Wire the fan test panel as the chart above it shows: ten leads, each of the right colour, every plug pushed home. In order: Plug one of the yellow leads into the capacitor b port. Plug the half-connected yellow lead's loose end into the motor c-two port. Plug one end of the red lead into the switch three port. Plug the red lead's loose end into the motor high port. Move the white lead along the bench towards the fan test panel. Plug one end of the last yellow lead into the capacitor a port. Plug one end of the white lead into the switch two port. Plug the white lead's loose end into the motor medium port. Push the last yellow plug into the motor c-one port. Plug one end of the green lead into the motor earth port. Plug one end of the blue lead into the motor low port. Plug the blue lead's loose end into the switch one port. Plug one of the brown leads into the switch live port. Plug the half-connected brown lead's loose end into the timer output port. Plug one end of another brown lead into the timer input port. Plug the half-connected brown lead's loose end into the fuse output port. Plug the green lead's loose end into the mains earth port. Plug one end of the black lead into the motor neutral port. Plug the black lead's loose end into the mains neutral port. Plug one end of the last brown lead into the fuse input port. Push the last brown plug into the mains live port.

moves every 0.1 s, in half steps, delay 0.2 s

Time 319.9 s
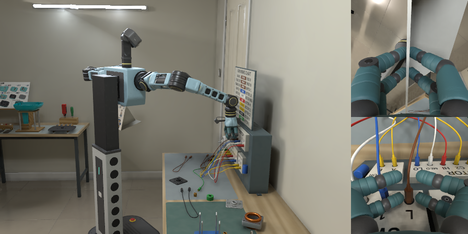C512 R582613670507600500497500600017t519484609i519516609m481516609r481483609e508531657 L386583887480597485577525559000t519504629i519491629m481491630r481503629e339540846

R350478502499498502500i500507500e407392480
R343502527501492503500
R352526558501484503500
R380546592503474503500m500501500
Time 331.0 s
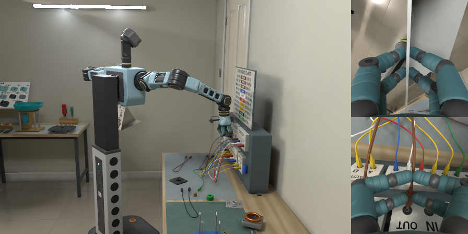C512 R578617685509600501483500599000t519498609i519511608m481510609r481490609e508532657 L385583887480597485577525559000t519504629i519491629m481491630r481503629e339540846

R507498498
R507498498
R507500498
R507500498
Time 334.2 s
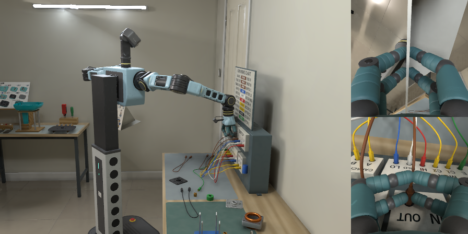C512 R583617685509600501483500599000t519499608i519510607m481510609r481490610e511538659 L385583887480597485577525559000t519504629i519491629m481491630r481503629e339540846

R494498500t500488501i500506502m500506500r500494500
R494484498t500489501i500506502m500507501r500493500
R488468498m500505501r500494500
R463456495t500497500m500502500r500498500
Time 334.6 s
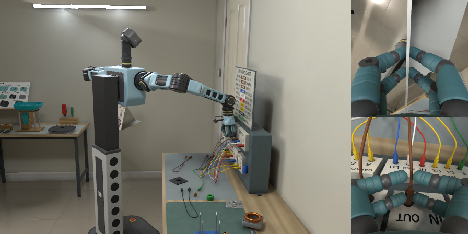C512 R583617686509600501483500599011t519487609i519514608m481514609r481486609e510536659 L386583887480597484577525559000t519504629i519491629m481491630r481503629e339540846

R427454494t500494500i500506500m500505500r500495500
R386462492t500492500i500508500m500507500r500493500
R356474498501498503500m500507500
R348496518501488503500
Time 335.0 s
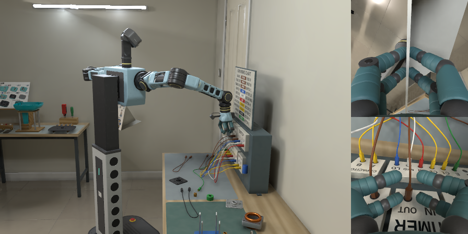C512 R575610685510599501483501599023t519480609i519519609m481519609r481480609e504525656 L386583887480597485577525559000t519504629i519491629m481491630r481503629e339540846

R357516547501478503500e446438495
R382536578501464503500
R407548600500456504500
R434558614500450504500
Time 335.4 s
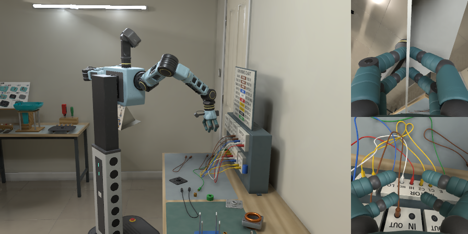C512 R552611691510599501474501596031t519477609i519523609m481524609r481476609e495512655 L385583887480597485577525559000t519504629i519491629m481491630r481503629e339540846

R452562623501448503500
R466564626501446503500
R473564629504446501500
R482564630502446501500
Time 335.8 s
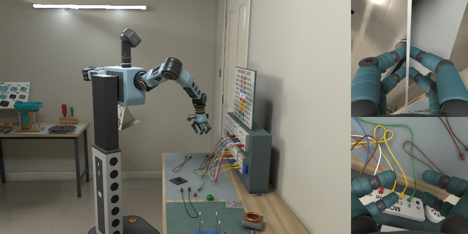C512 R543620710507600503448501585031t519476609i519523609m481524609r481476609e503522656 L385583887480597485577525559000t519504629i519491629m481491630r481503629e339540846

R486566629502446501500
R490568631502446501500
R494570630503446499500
R499574630501446498500
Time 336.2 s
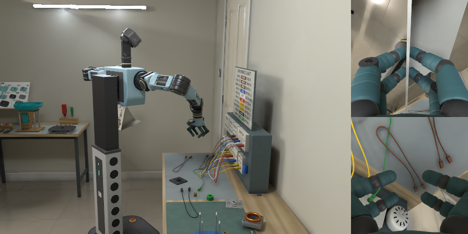C512 R541631730505600506425500566031t519476609i519523609m481524609r481476609e513546662 L385583887480597485577525559000t519504629i519491629m481491630r481503629e339540846

R505580625501448498500e524634601
R517590615501454498500e520612608
R534600598501460498500
R557604566
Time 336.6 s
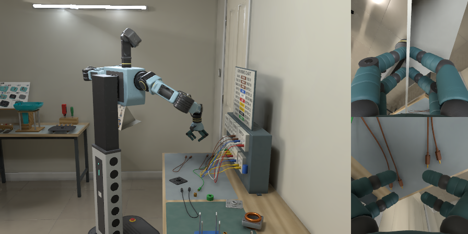C512 R542644751502600507409499542031t519476609i519523609m481524609r481476609e517569676 L385583887480597485577525559000t519504629i519491629m481491630r481503629e339540846

R570602535501486496500
R570584513501494496500
R559562501
R540536496
